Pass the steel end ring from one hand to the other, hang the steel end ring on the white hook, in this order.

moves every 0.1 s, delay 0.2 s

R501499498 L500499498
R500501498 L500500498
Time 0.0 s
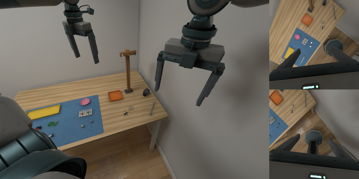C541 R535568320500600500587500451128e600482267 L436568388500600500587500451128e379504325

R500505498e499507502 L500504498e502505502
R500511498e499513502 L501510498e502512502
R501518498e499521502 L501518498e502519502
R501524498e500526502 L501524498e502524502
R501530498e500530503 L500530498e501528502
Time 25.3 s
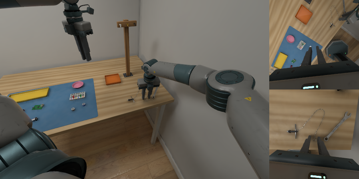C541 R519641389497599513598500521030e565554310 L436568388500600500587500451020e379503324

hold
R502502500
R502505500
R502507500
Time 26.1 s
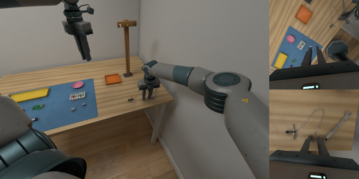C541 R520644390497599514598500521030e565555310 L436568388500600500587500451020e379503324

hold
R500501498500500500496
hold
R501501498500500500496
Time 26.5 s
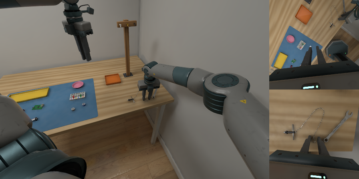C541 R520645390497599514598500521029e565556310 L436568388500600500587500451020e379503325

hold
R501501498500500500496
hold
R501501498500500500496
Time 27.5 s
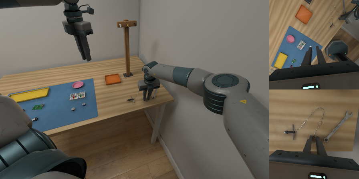C541 R520645390497599514598500521018e565556310 L437568388501600500587500451020e379504325

R493451499502506503500 L512493465502501487500
R487439499503509506500 L517492454502502482500
R481432499504511508500 L521490449503501479500
R477430500504513509500 L524490451503501477500
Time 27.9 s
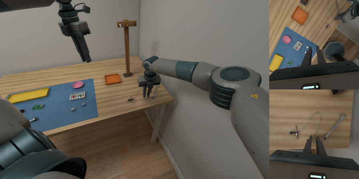C541 R518634390496599516599502517018e567551309 L439567380510599502587492451020e373508321

R477429500505514510500 L526490458503500476500
R476429500505515510500e498461494 L529490467503499476500
R476429500505515510500e496459492 L530490475503498476500
R475429500505515510500 L531489482504497476500
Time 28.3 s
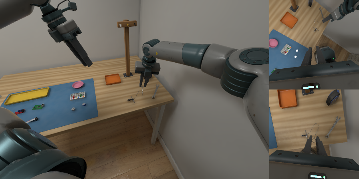C541 R511611391489597522599511502018e570537308 L447564366536593506581472449020e360531316

R476429499505515510500 L531489488505497477500
R478429499505515510500 L531488494506496477500e518569515
R481429499505514510500 L532488500506496477500
R487428499505514510500 L532487506507495477500
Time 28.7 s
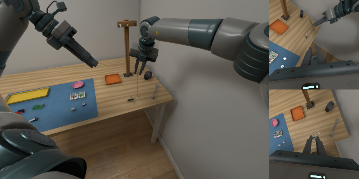C541 R502585391482593531596524483018e569520304 L459560360562577514572452450020e363567324

R492429499506514510500 L532488512507495477500
R500429501506515510500 L532487516507494478500
R505431503506515510500 L533487518508494478500
R511437507505515509500 L533486521508493478500
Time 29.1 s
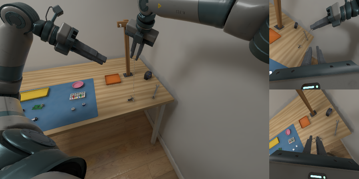C541 R498561391478589541588536470018e569508299 L469556364579557524560438449020e369584326

R515446511505515509500 L532487524509493478500
R519463515505515509500 L532487529510493478500
R520478517506515510500 L532488532510493478500
R521490517506514510500e514497496 L533487536511492478500e545551505
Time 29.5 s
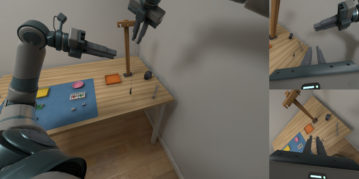C541 R502544394477585548579545459018e569502296 L479553371587537533549431448020e375595328

R521495517506514510500 L533487538511492479500e551551505
R521497516506514509500 L532486539511492479500e557550505
R521498516506514509500 L531487539511492479500
R521499516505512507500 L531487539510492480500
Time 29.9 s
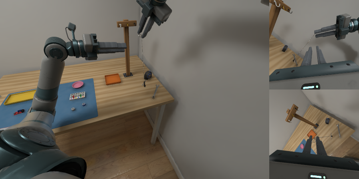C541 R509540401476578558564558449018e575500293 L491548385589507544534426442020e393615330

R519499515504510506500 L533487537510493482500
R517499513 L535487534507495487500
R513498510502504502500 L536489528504497492500
L530491520502498496500
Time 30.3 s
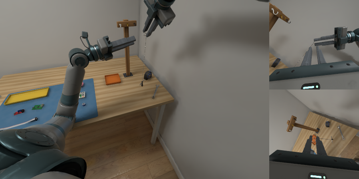C541 R515540407478573564553564445018e577500293 L500545396585485550524427436020e408625331

R503499501 L522493512
L512495506
hold
hold
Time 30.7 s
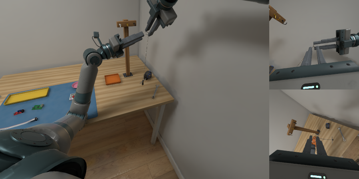C541 R517540409479572566551565444018e578501293 L509542404583479551522427435020e422627336

hold
hold
R501498498
L500499498
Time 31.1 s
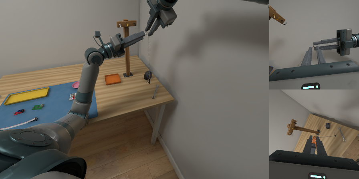C541 R517540409479572566551565444018e578501293 L510542404583479551522427435020e423627336

hold
hold
hold
hold
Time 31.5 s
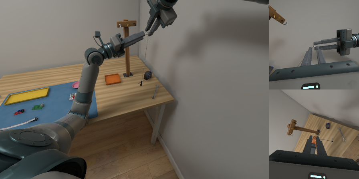C541 R517540409479573566551565444018e578501293 L510542404583479551522427435020e423627336

hold
hold
L504497500e508501502
L507496502501500499500
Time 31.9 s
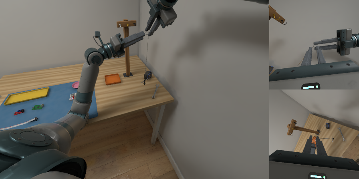C541 R517540409479572566551565444018e578501293 L510542404583480551522427435020e423627336

L510495504
R501499498 L510496504
L509495503
L508496502
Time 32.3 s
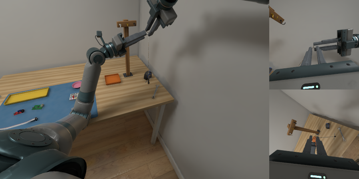C541 R517540409479572566551565444018e578501293 L512541406583478551521427435020e426627337

hold
hold
L501499499
L501499499500500499480
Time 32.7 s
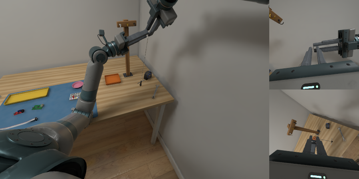C541 R517540409479572566551565444018e578501293 L514541407583478551521428434020e428627338

hold
hold
L500498498
R500499498500500501500
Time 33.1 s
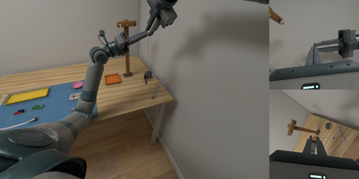C541 R517540409479573566551565444018e578501293 L514541407583478551521427435001e429627338

hold
hold
L501498498
hold
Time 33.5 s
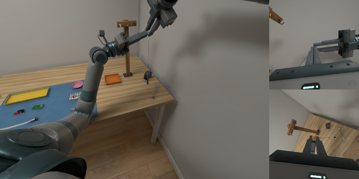C541 R517540409479572566551565444018e578501293 L514541407583478551521427435001e429627338

hold
hold
hold
hold
